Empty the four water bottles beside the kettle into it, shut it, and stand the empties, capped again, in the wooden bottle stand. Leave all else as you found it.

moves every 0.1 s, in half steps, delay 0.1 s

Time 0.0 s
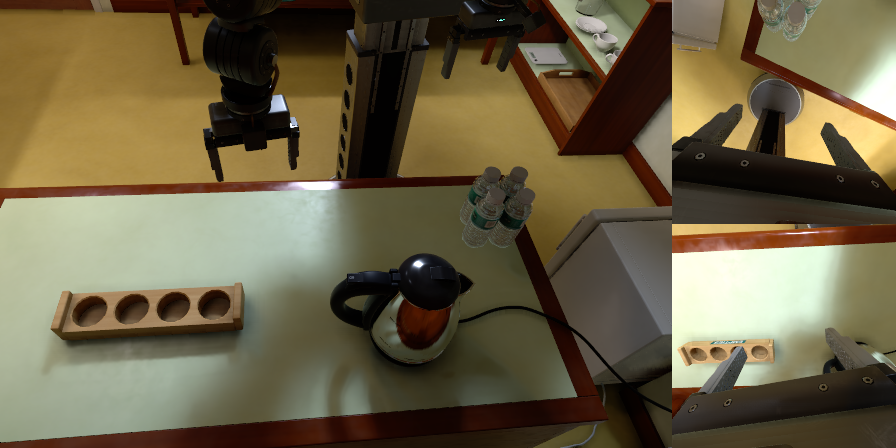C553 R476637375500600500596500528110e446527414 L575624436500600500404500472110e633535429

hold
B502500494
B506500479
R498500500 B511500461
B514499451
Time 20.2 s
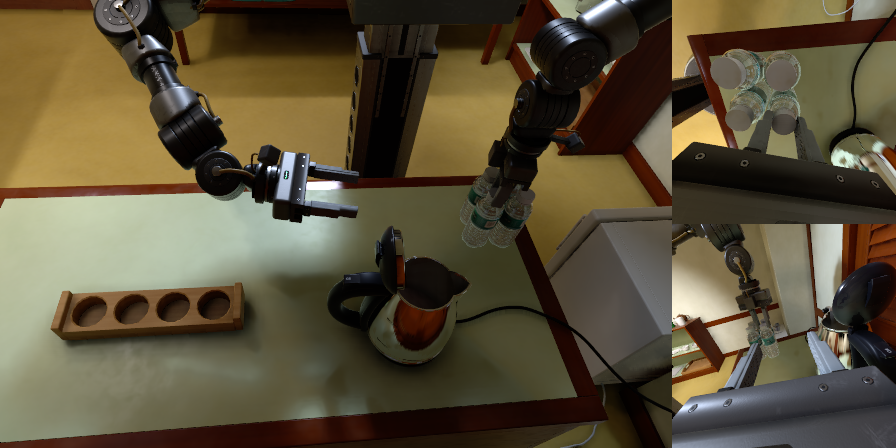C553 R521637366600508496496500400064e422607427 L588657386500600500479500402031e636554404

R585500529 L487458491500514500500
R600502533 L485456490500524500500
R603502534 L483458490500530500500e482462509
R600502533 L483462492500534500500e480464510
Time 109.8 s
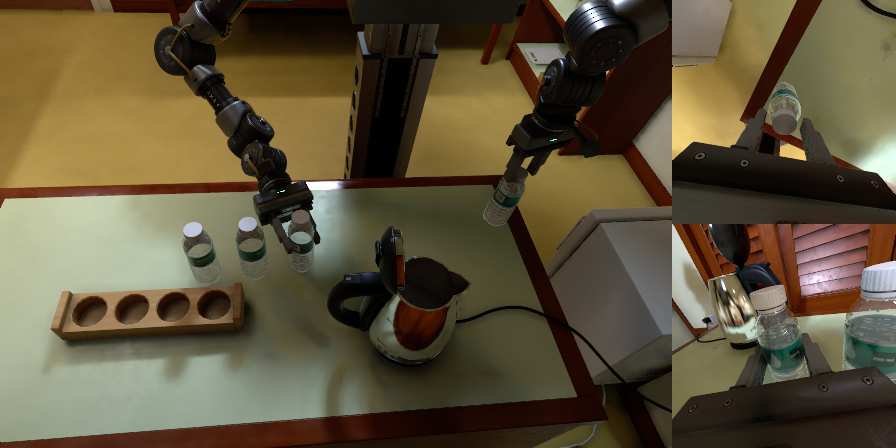C553 R497674363543509410410500456045e427641466 L603659401500600501408500461048e649548409

L500500500500500500460
L500500500500500500466
hold
hold
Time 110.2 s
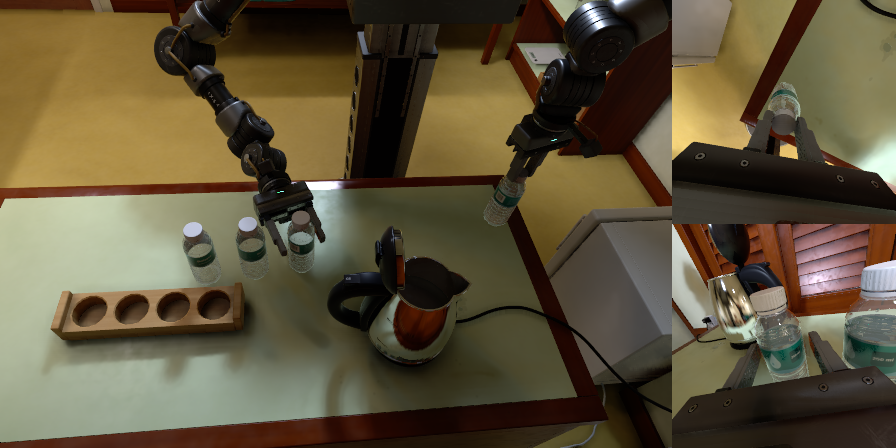C553 R497674363543509410410500456067e427641467 L603659401500600501408500461031e648548408

hold
hold
hold
hold
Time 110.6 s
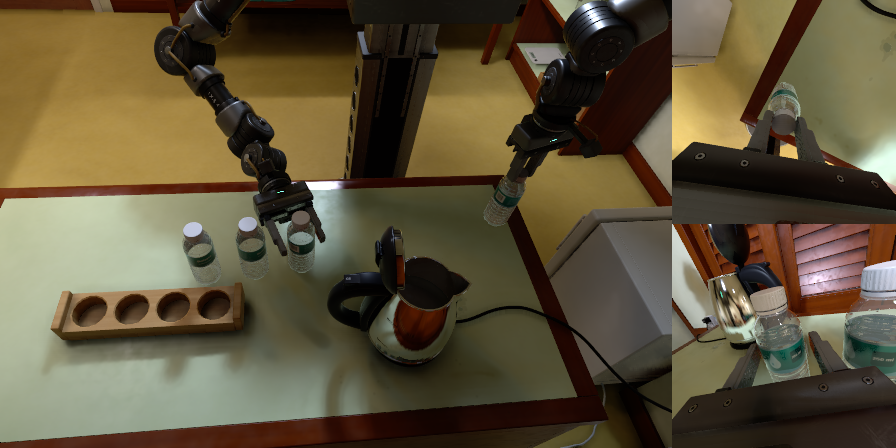C553 R497674363543509410410500456067e427641467 L603659401500600501408500461031e648548408

hold
hold
R499486502 L500488500
R498466507 L495476497
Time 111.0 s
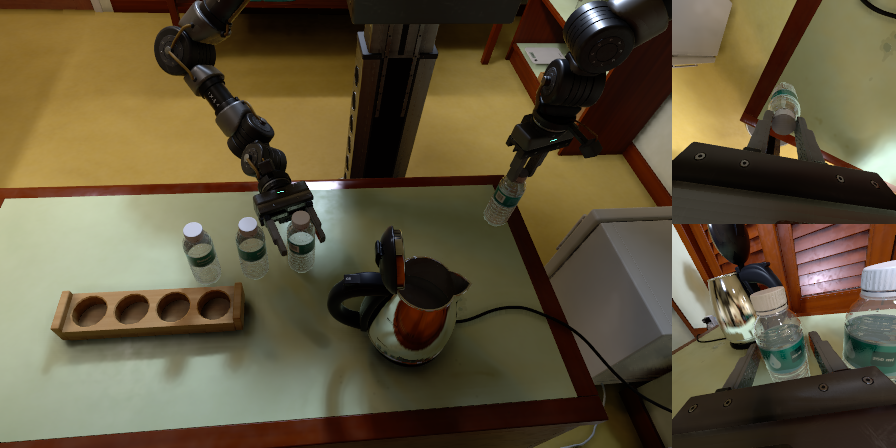C553 R497674364543509410410500456067e426641467 L603659401500600501408500461031e649548409

R495438512 L482456486
R494416516 L464438475500502500500
R492402517 L443430459500506500500
R496402518499498498497 L431430451498506501500
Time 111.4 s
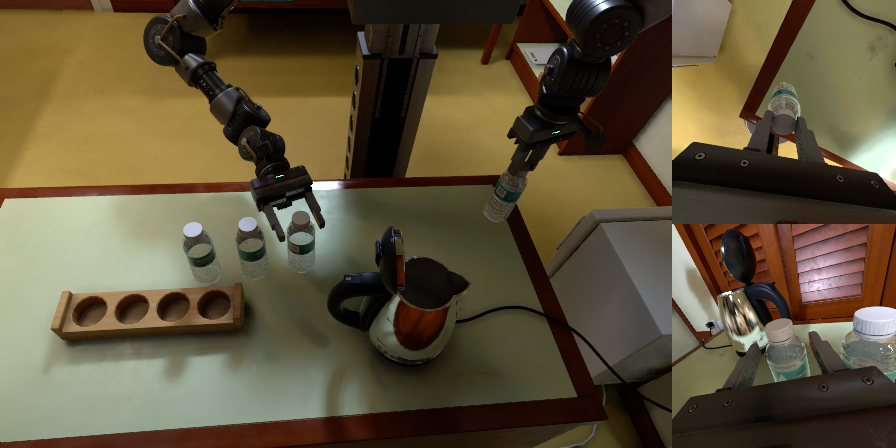C553 R496657367543509410410500457067e419632467 L596647396500600501407500463031e643540410

R512418515499490498500 L425430446498506499500
R534442511498482501500 L426432443500506500500
R555466510498472501500 L427432445500506500500
R571484510500466500500 L432436448498506501500
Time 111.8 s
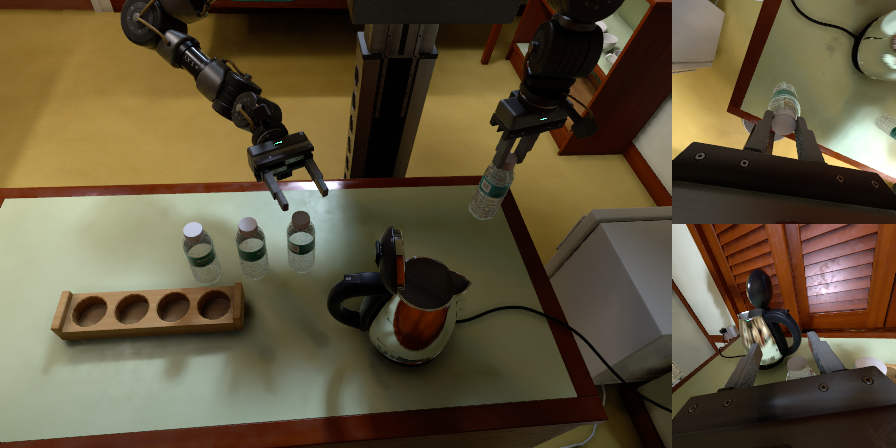C553 R500644369551508414414500449064e414625463 L583634386501600501406501467031e628533411

R577492510500462500500 L445450459
R578494512500462500500e511496456 L464466473
R578494512500462500500 L484484488500502500500
R580492513500462500500 L497494497
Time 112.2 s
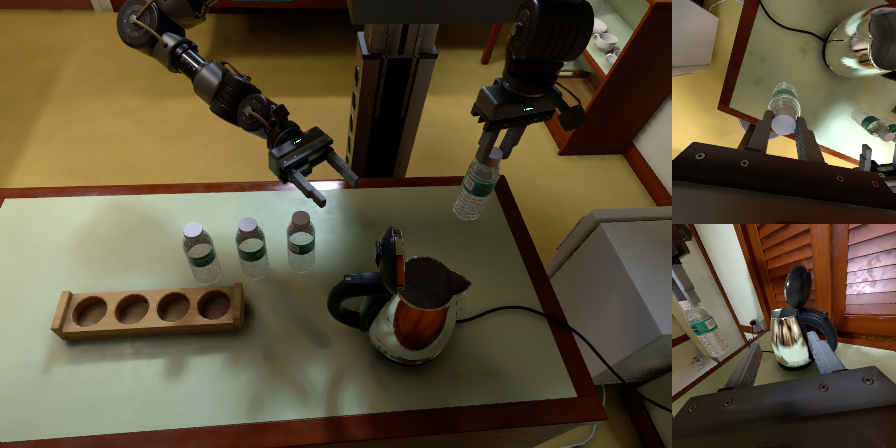C553 R518642371574508433433500426064e417624455 L572625378501600500405501469031e619530412

R578494514500462500500
R576492514500462500500
R576492514500460500500
R574492513501462502500
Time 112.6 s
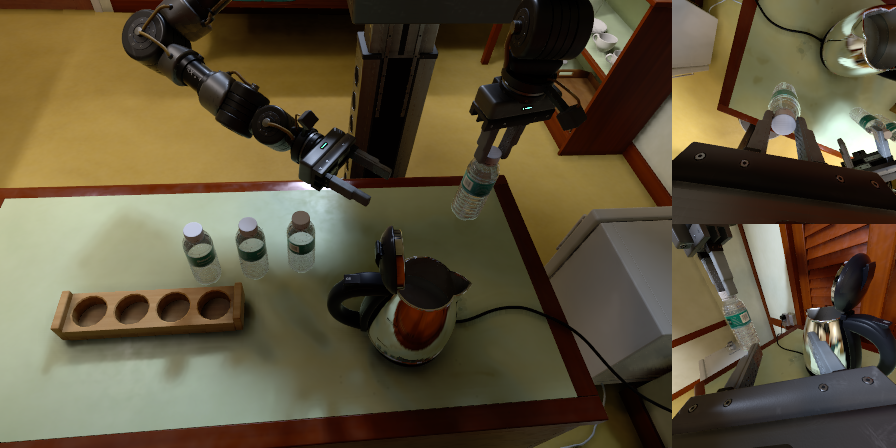C553 R533640374588508453453500412064e423627444 L572625378501600500405501470031e619530412

R572494513501462502500
R574492513500462500500
R570492514500464500500
R566492513500466500500
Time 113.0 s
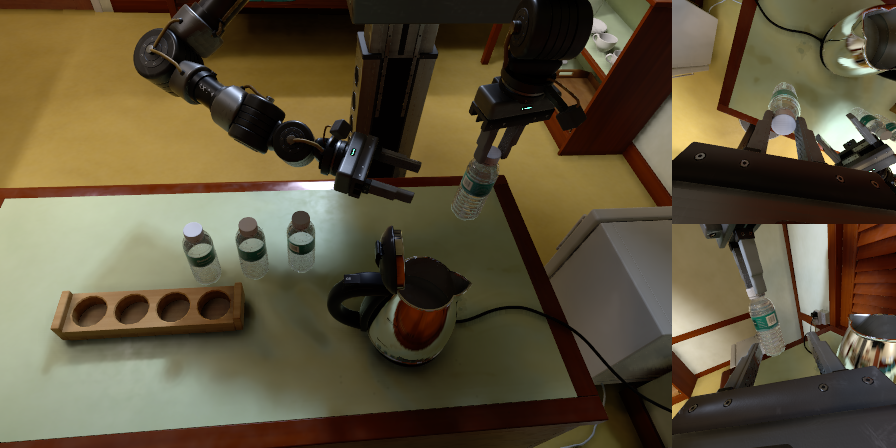C553 R548639376598508479479500402064e433628430 L572625378501600500405501470031e619530412

R548496510501474502500
R529496507501484502500
R514496505500492500500
hold
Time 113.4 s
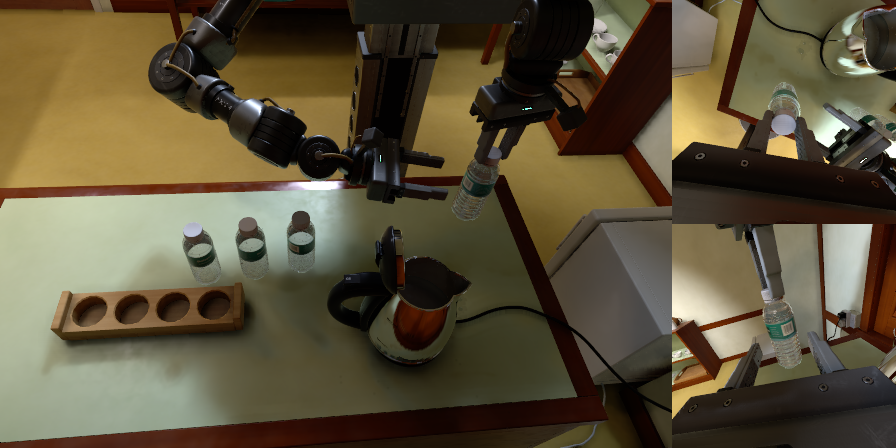C553 R558638378600509496496500400064e440628423 L572625378501600500405501470031e619530412

hold
hold
hold
hold
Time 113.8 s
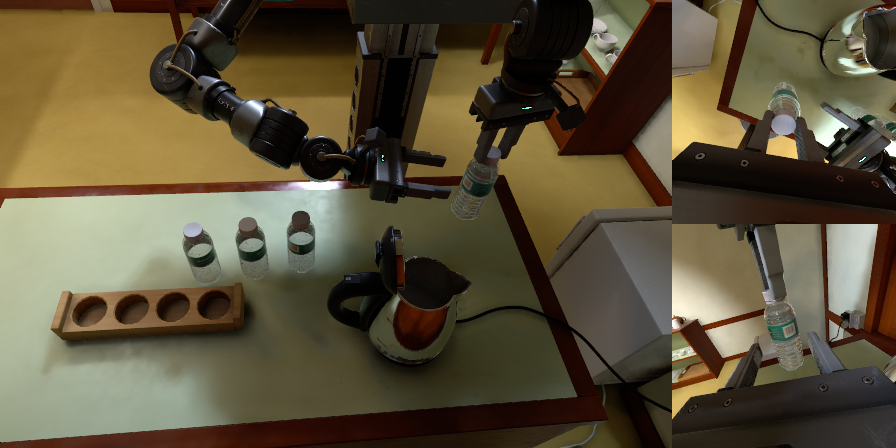C553 R558638378600509496496500400064e440628423 L572625378501600500405501470031e619530412

R513502501
R527504501
R546506502
R558508501
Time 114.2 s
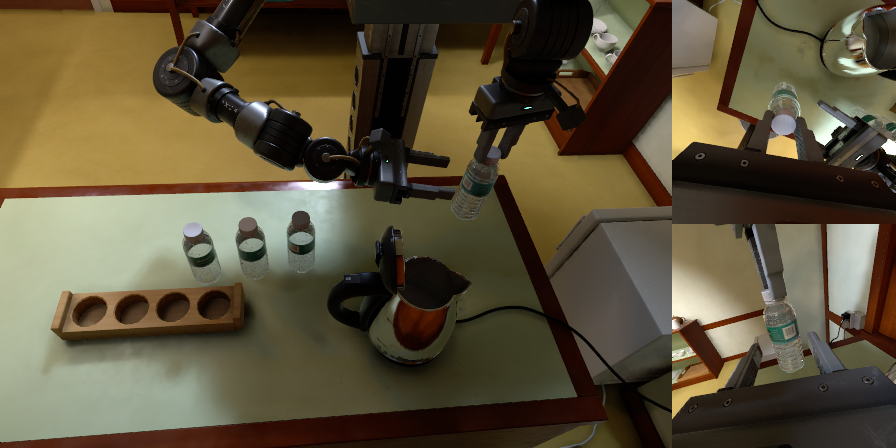C553 R561639378600509496496500400064e444630421 L572625378501600500405501470031e619530412

R562506500
R556504499
R539502500
R525502499
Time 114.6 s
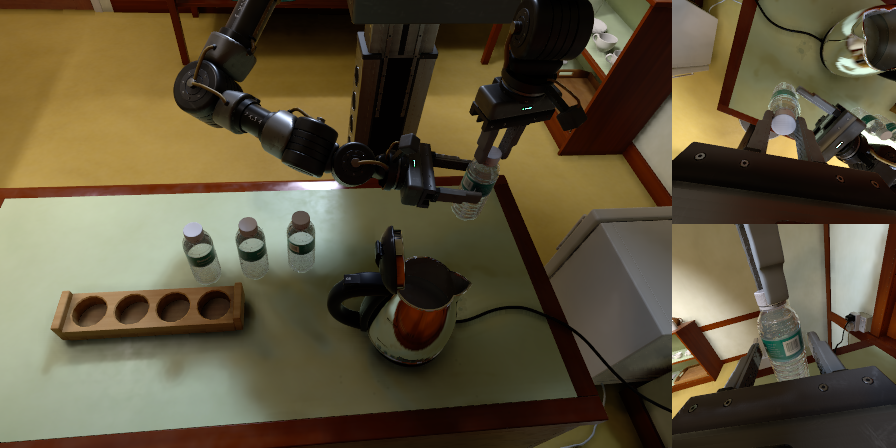C553 R574640378600509497497500400064e453633417 L572625378501600500405501470031e619530412

R511500501
R502500501
hold
R500500500500500500496
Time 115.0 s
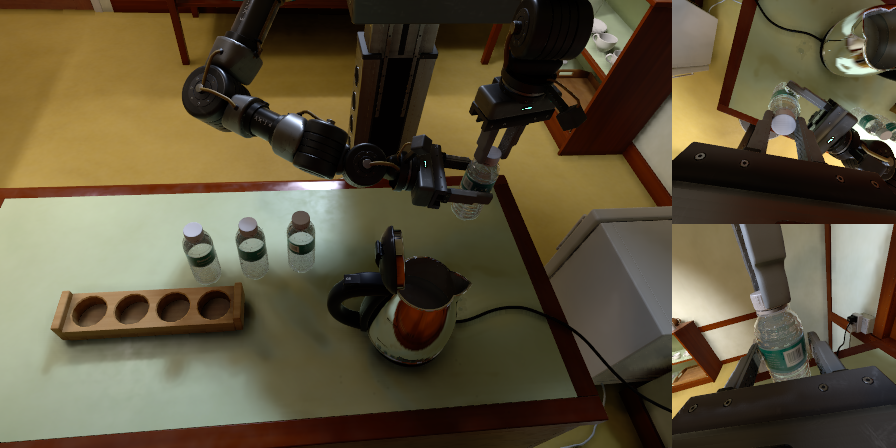C553 R576640378600509496496500400064e454633417 L572625378501600500405501470031e619530412

hold
hold
R500500500500500500496
hold
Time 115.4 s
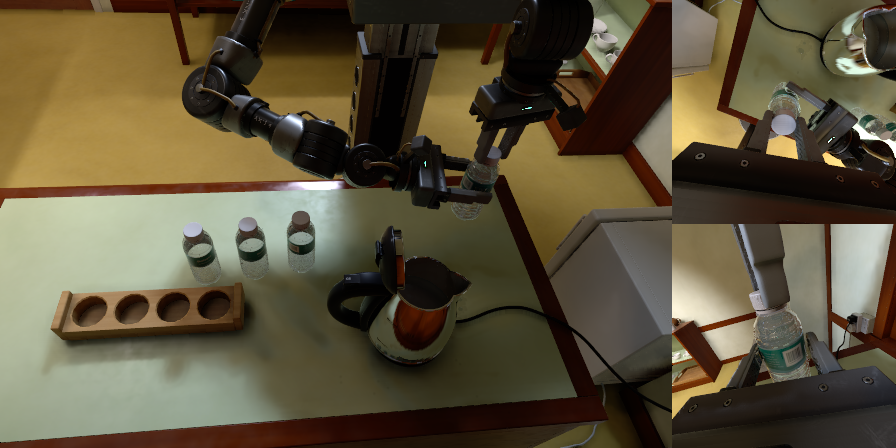C553 R576640378600509496496500400056e454633417 L572625378501600500405501470031e619530412

R501500502500500500496
hold
R500498500500500500496
hold
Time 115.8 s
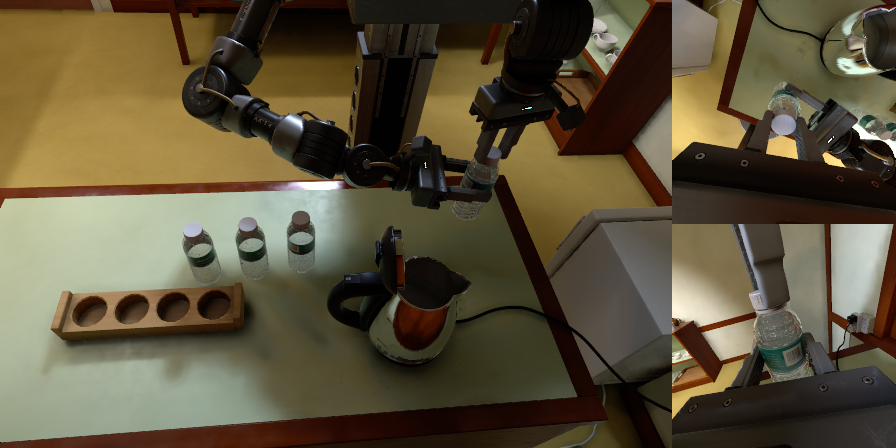C553 R576640378600509496496500400052e454633417 L572625378501600500405501470031e619530412

R500498500500502500496
hold
R501500502500500500496
hold
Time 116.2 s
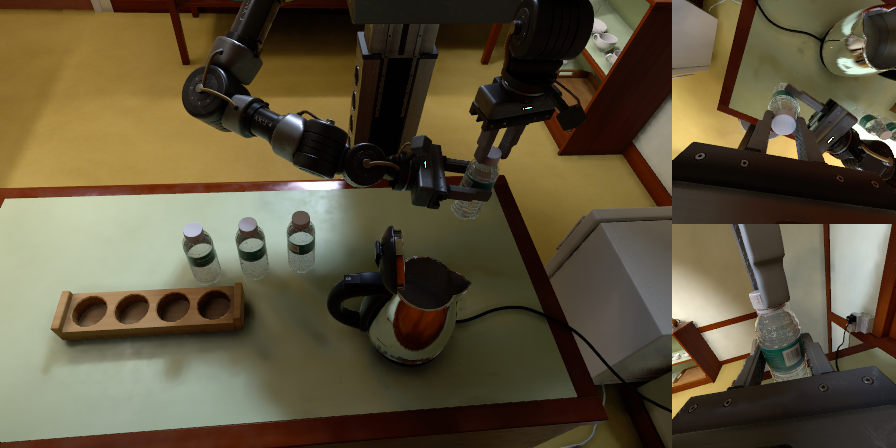C553 R576640378600509496496500400048e454633417 L572625378501600500405501470031e619530412

R500500500500500500496
hold
R500500500500500500506
hold
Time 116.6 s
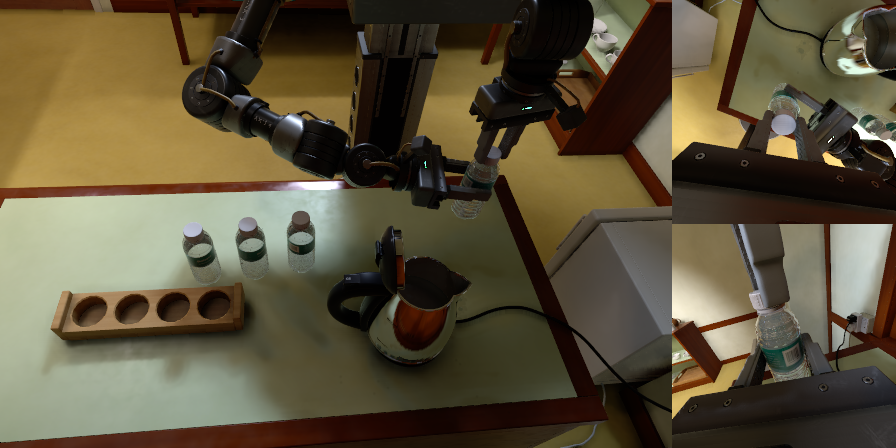C553 R576640378600509496496500400047e454633417 L572625378501600500405501470031e619530412

R501498502500500500506
hold
hold
hold
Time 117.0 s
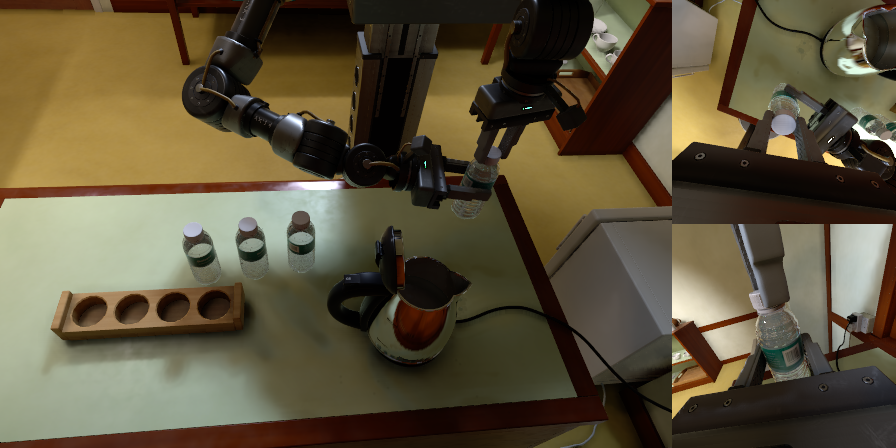C553 R576640378600509496496500400047e454633417 L572625378501600500405501470031e619530412

R500500500 L500498500500486500500
L500498500500470500500
L500498500500456500500
R502500499500502500506 L500498500500450500500
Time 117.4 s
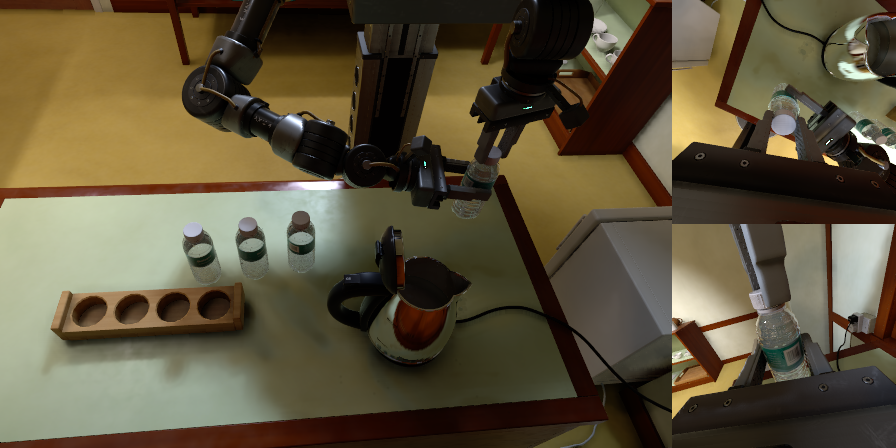C553 R576640378600509497497500400046e454633417 L572625378501600501412501453031e619531412

R500500500500502500506 L500498500498466501500
R500498500 L500498500498484501500
R501498502500504500506
hold
